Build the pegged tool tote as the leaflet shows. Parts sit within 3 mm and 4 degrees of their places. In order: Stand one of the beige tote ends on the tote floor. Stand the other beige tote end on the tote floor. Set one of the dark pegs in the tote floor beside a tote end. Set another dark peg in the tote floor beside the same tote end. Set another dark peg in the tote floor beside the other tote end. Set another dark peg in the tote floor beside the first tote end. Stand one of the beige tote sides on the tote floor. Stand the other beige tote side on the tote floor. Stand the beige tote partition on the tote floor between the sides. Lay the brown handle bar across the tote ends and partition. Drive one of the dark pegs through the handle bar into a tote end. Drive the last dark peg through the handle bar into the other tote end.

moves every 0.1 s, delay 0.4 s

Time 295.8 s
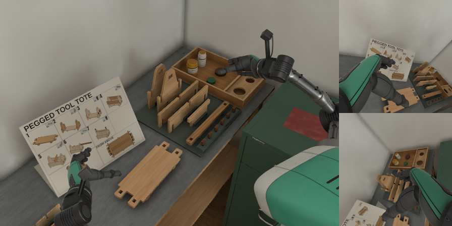C544 R548675486414543528544531584096t515488623i521606624m504606625r487607622l472604602e640705454 L450693399554545571579504438096t515512623i521394624m504394625r487393622l472396602e489735312

hold
R501497500 L500497500
R501490499e499494500 L501490499e501490498
R501483499e498487500 L502482499e503480496
R502476498501500501500e500480499 L502475499501500501500e503473495
R502473498e501475499 L501474499e502472497
R501475499e501474499 L500475499e502473498
R499479501e502476499 L499479500e503475498
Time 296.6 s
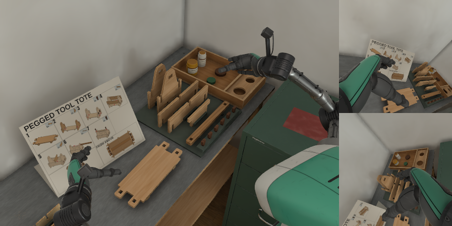C544 R548672486414543528544531584096t515488623i521606624m504606625r487607622l472604602e640704454 L450690399554545571579504438096t515512623i521394624m504394625r487393622l472396602e489733312

R499482501e501479499 L499482500e504477498
R500480500e501478499 L500480500e503476499
R500480500e501479499 L500480500e503476499
R500481500e500480499 L500481500e503477499
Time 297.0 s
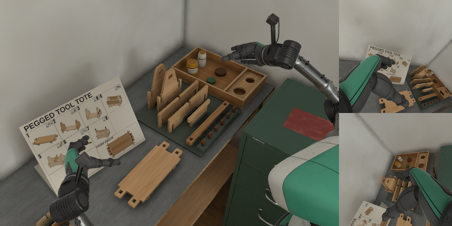C544 R549661486414543529544531585096t515488623i521606624m504606625r487607622l472604602e640693454 L451679398554545572578505438096t515512623i521394624m504394625r487393622l472396602e490721311

R499481500e499481500 L499482500e503477499
R499482500e497482500 L499483500e503477499
R499484501e493489501 L499485501499500500500e504479498
R499491501500500499500e489500501 L499492501e503485498
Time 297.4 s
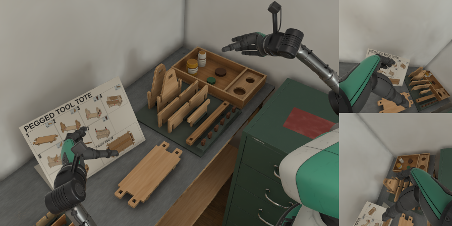C544 R549652486414543529544531585096t515488623i521606624m504606625r487607622l472604602e641683453 L451670398554545572578505438096t515512623i521394624m504394625r487393622l472396602e492711310

R499498500e489506502
L500501500500500499500
hold
hold
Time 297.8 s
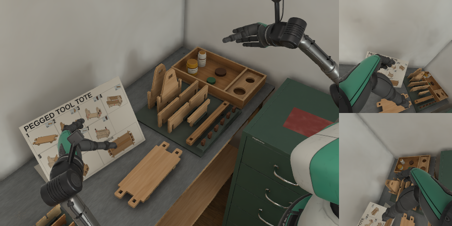C544 R549645486414543529544531585096t515488623i521606624m504606625r487607622l472604602e640677453 L450663399554545571578504438096t515512623i521394624m504394625r487393622l472396602e493701310

hold
B501500500
B505498498
B511496496
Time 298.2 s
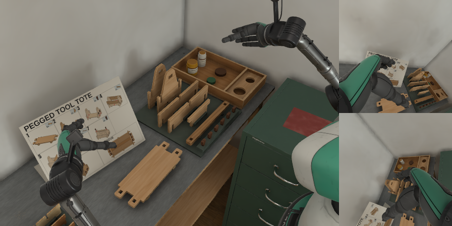C544 R548645486415544528544531585096t515488623i521606624m504606625r487607622l472604602e637678453 L450664399554545571578504438096t515512623i521394624m504394625r487393622l472396602e493700309

R498501503499500500500 B518494495
B524493493
R497501503 B529491491
B533489489
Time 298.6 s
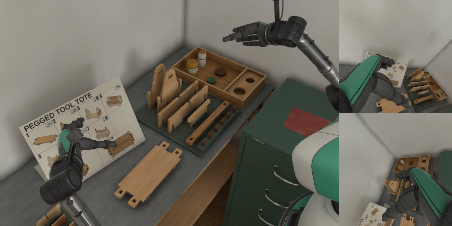C544 R549645487415543529544530584096t515488623i521606624m504606625r487607622l472604602e637678454 L450663400554545571578504438096t515512623i521394624m504394625r487393622l472396602e493700310

B536488488
B538488488
B538488488
B538488488
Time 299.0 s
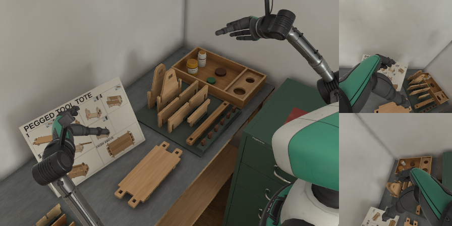C544 R544645497415544531546531583096t515488623i521606624m504606625r487607622l472604602e632678461 L443663412556545570577504436096t515512623i521394624m504394625r487393622l472396602e485700320

B536488489
B532489490
B528491491
B523493493
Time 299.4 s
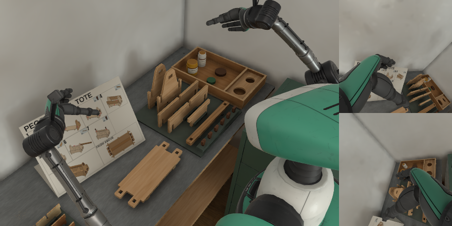C544 R539645512417544534549531581096t515488623i521606624m504606625r487607622l472604602e626678472 L435663431559545568574504433096t515512623i521394624m504394625r487393622l472396602e474700337

B516495495
B510497497
hold
hold
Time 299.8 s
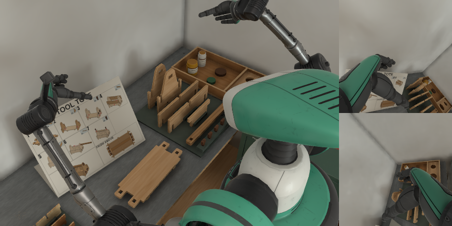C544 R534645525418544536551531580096t515488623i521606624m504606625r487607622l472604602e620678482 L429663447561545566572503431096t515512623i521394624m504394625r487393622l472396602e464700352

hold
hold
hold
R495506504501496495500t500501500i500499500m500499500r500499500l500499500 L500505493498500501500t500499500i500501500m500501500r500501500l500501500
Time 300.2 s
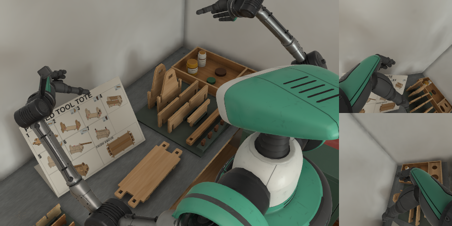C544 R533645528418544537552531579096t515488623i521606624m504606625r487607622l472604602e618678486 L427664450561545565572503430096t515512623i521394624m504394625r487393622l472396602e461699357

R490512506503493491500t500506501i500494501m500493500r500493500l500495503 L501510482497501503500t500494501i500506501m500507500r500507500l500505503
R488515506504491488500t500512501i500489501m500488500r500488500l500492504 L501515472495502505500t500489501i500511501m500512500r500512500l500508504
R487516507505489487500t500515501i500486501m500488500r500488500 L502518465494502506500t500485501i500514501m500512500r500512500
R486517508505488486500t500513500i500488500m500488500r500488500l501493503 L502522459493502507500t500487500i500512500m500512500r500512500l501507503
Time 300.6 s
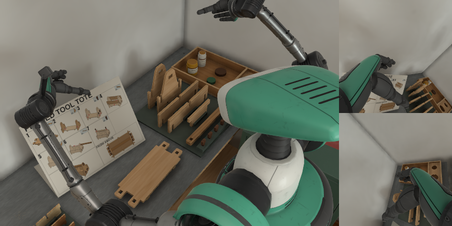C544 R533645527418544536552531580096t515488623i521606624m504606625r487607622l472604602e618678486 L427663450561545565572504430096t515512623i521394624m504394625r487393622l472396602e461700357

R485518508505488486500t500512500i500489500m500488500r500488500l501493503 L502525455491503508500t500488500i500511500m500512500r500512500l501507503
R485517508505489486500t500513500i500489500m500488500r500488500l500489502 L503525454491503508500t500487500i500511500m500512500r500512500l500511502
R485518508505489486500t500513500i500489500m500488500r500488500l500486501 L503526454491503508500t500487500i500511500m500512500r500512500l500514501
R484517508505489486500t500510500i500488500m500488500r500488500l500488500 L502526454491503508500t500490500i500512500m500512500r500512500l500512500
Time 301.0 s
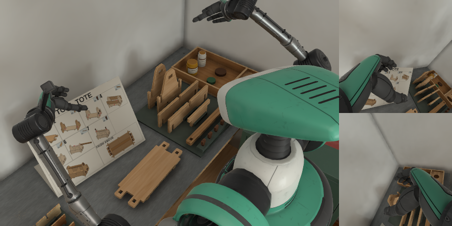C544 R528653530423557527543516589075t515502624i521591626m504593625r488594622l472596606e619676485 L428671436558555560570504429076t515498625i521409626m504407625r488406622l472404606e461704349

R484518508505489486500t500509500i500489500m500488500r500489500l500488500 L502526454491503508500t500498500i500502500m500501500r500506500l500507500
R484518508506489486500t500502500i500494500m500495500r500495500l500494500 L503526454491503507500t501485497i500509498m500504499r500504500l500506500
R485518508506489486500t500502500i500497500m500496500r500497500l500495500 L503526454491503507500t500498500i500502500m500503500
R485518508505489486500i500498500m500499500 L502524457491503507500t500495499i500505499m500503499l500502500
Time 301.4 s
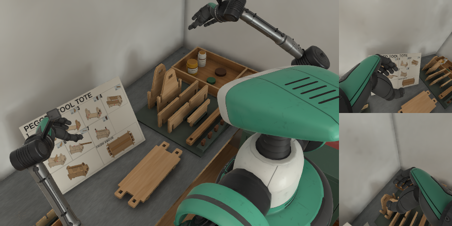C544 R522662534433572519529502596045t515518624i521577626m504578625r488578622l473581609e618674486 L428683416552569551568503426045t515483624i521423626m504422625r488422622l473419609e462710333

R484518508505488486500t501509498i500494499m500497499 L502521462492503507500t501485496i500510498m500506499e513505475
R484518508505488486500t500501500i500499500m500499500 L502517470494503505500t500503500i500499500m500501500
R484518508505489486500t500501500i500502500 L501513479495502503500t499507502
R484518508505489486500i500503500m500501500 L500506489497501502500m500498501
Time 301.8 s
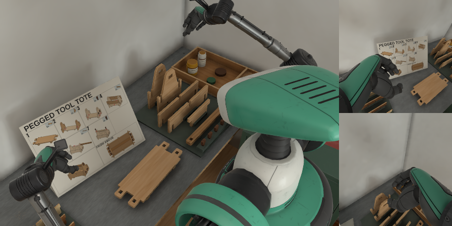C544 R515670537447584514512490599032t515522625i521569626m504569625r488570622l472572609e610678489 L429695396544580540565502424031t515474624i521430625m504428625r488428622l473426609e467714317

R484519508506489486500 L500502496
R485519507506489486500 Lt500501500
R485519507505489486500
R484519507505489486500
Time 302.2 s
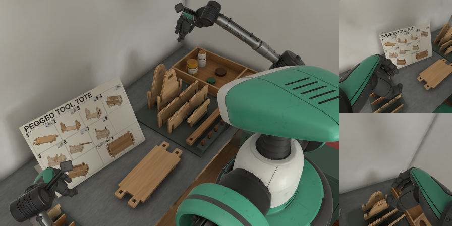C544 R509678541465593512491484598027t515526624i521568625m504568625r488569622l472571609e601681491 L429702384539586532563500422031t515475624i521430625m504429625r488428622l473426609e472716308

R484519507505489486500
R484519507505489487500
R484519507506489487500
R484520507506488486500
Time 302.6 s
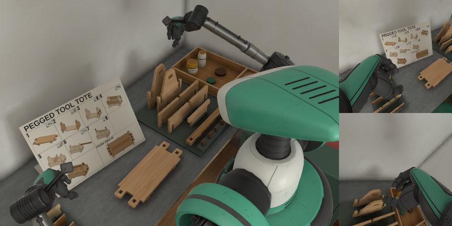C544 R503687544484598515470481594028t515526624i521568625m504569625r488569622l472571609e593683491 L429702383539587531563500422034t515477624i521429625m504429625r488428622l473426609e472716307

R484520507505488486500
R484520506505489486500
R485519506506489486500
R485520507506489486500
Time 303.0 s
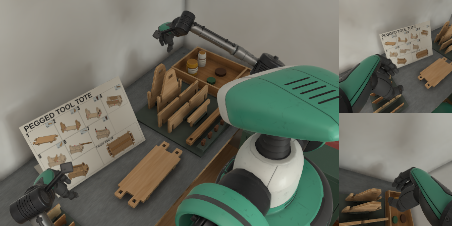C544 R497696548502598521451483585028t515526624i521568625m504569625r488569622l472571609e585684491 L429702384539587531563500422034t515477624i521429625m504429625r488428622l473426609e472716307

R485521507505489487500
R485525506505489488500
R488529505504490489500
R493527503503494493500
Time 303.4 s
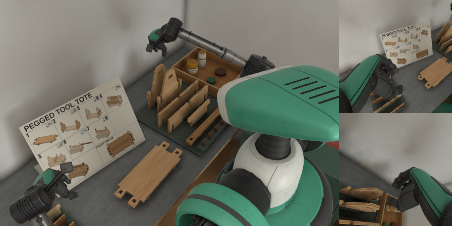C544 R491705551519594529434490574028t515526624i521568625m504569625r488569622l472571609e576684490 L429702384539587531563500422034t515477624i521429625m504429625r488428622l473426609e472716307

R497521501502498497500
R499511500
R500504500500500500500
hold
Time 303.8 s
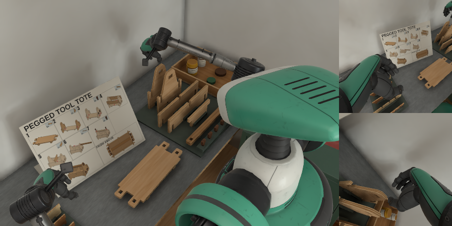C544 R485716554530587538422500563028t515526624i521568625m504569625r488569622l472571609e567685488 L429702384539587531563500422034t515477624i521429625m504429625r488428622l473426609e472716307

hold
hold
hold
R503505500
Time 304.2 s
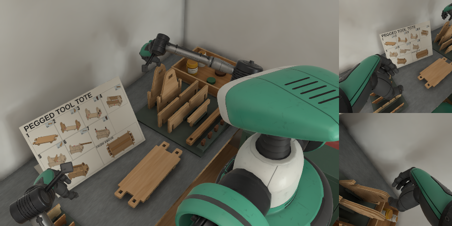C544 R485720555531586539422500562028t515526624i521568625m504569625r488569622l472571609e566687487 L429702383539587531563500422034t515477624i521429625m504429625r488428622l473426609e472716307

R506512501e507501502
R504521502
R501527501
R500532500
R499532499
R500531499
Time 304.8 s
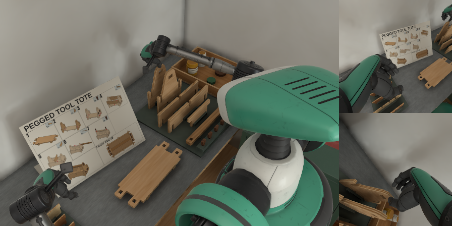C544 R486723555531586539422500562028t515526624i521568625m504569625r488569622l472571609e567687487 L429702383539587531563500422034t515477624i521429625m504429625r488428622l473426609e472716307

R500527500500501500500
R500522500
R500516500
R501509500
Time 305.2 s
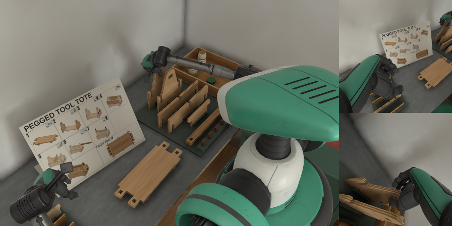C544 R486736555531586539422500562028t515526624i521568625m504569625r488569622l472571609e567692486 L429702384539587531563500422034t515477624i521429625m504429625r488428622l473426609e472716307

hold
hold
hold
hold
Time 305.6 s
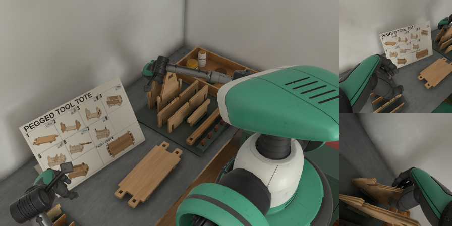C544 R486746555532586539422500563028t515526624i521568625m504569625r488569622l472571609e565695484 L429702384539587531563500422034t515477624i521429625m504429625r488428622l473426609e472716307

Rt500507500i500492500m500492500r500493500
Rt502519498i500484495m500490499r500491500
Ri500484495m500489499r500491500
Ri499485493m500489497r500494500
Rt502516497i499485493m500489497
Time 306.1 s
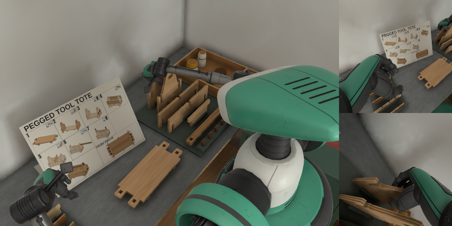C544 R486746555532586539422500563027t515526624i521568625m504568625r488569622l472571609e566695484 L429702384539587531563500422034t515477624i521429625m504429625r488428622l473426609e472716307

Rt502524493i499485493m501488495
Rt502528491m501487494
Rt502533487m501486493
Rt502534485m501485491
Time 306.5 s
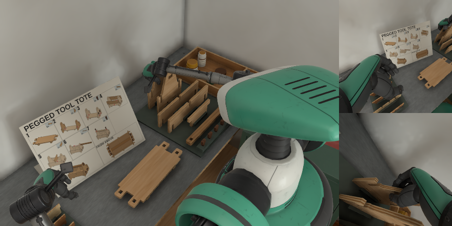C544 R486746555532586539422500563006t516535625i521556622m504557624r488558622l472571609e566695484 L429702383539587531563500422034t515477624i521429625m504429625r488428622l473426609e472716307

Rt501535484
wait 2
R500494500
R500488500
R499483501
R500481500
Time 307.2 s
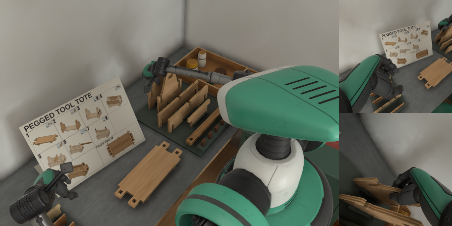C544 R486746555532586539422501563005t516536626i521556622m504556625r488558622l472571609e565695484 L429702383539587531563500422034t515477624i521429625m504429625r488428622l473426609e472716307

R500481500
R500485500
R500492500
R500497500
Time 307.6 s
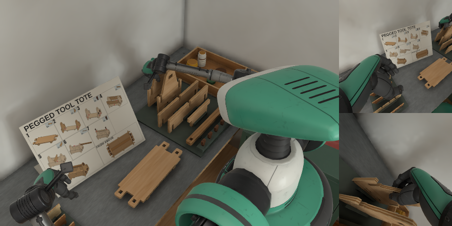C544 R486742555532587539422501563005t516536626i521556622m504556625r488558622l472571609e566694485 L429702384539587531563500422034t515477624i521429625m504429625r488428622l473426609e472716307

hold
hold
R500491499500498499500
R500480499501495499500
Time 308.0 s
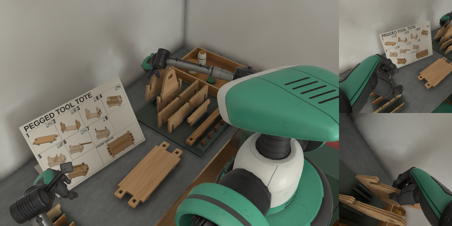C544 R486736555532587539422500563004t516536626i521556622m504555624r488558622l472571609e567692485 L429702384539587531563500422034t515477624i521429625m504429625r488428622l473426609e472716307

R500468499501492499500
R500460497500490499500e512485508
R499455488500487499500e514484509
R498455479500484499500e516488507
